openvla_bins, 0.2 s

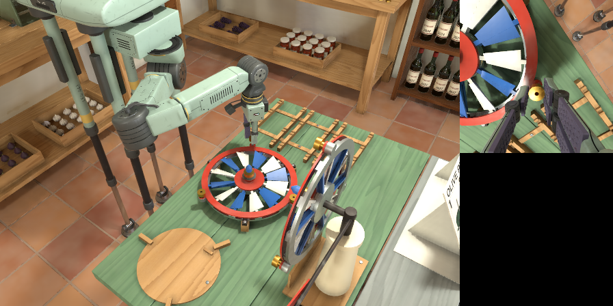R 75 -56 1243, 5 72 69, -24 -66 71, 23. Base. Camera 907, -5 -72 -69

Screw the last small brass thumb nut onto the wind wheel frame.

128 130 130 128 128 128 28 128 128 128
